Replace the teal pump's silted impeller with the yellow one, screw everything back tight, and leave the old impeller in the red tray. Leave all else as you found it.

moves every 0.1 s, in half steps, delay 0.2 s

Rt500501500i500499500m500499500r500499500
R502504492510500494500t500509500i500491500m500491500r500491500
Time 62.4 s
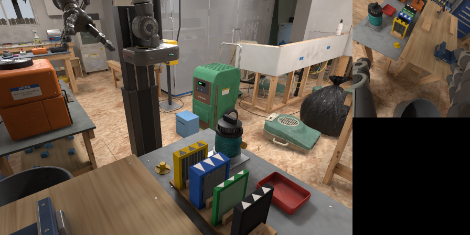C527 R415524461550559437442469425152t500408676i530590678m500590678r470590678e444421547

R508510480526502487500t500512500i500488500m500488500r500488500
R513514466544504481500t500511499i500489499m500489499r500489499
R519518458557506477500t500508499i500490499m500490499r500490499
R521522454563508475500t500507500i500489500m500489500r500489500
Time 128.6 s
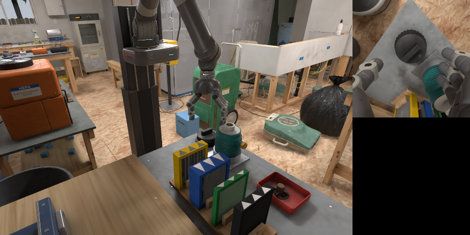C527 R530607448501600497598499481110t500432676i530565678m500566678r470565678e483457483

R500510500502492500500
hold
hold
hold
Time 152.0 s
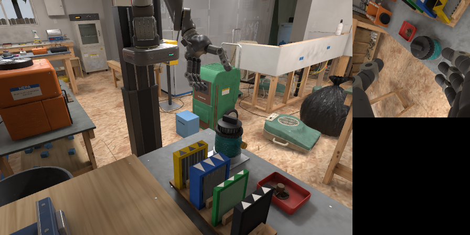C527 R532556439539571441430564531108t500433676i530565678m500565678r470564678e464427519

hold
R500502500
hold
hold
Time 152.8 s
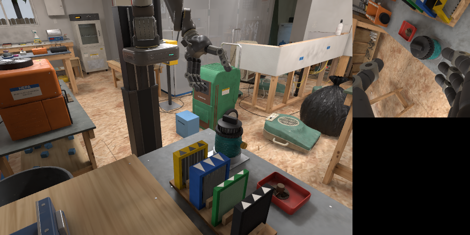C527 R532556439539571441430564531108t500433676i530565678m500565678r470564678e464427519

hold
hold
hold
hold
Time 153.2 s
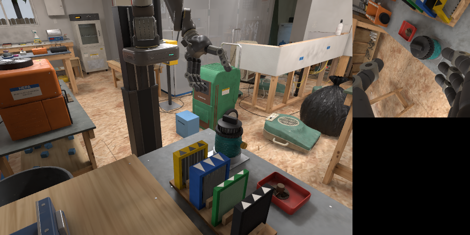C527 R532556439539571441430564531108t500433676i530565678m500565678r470564678e464427519

done
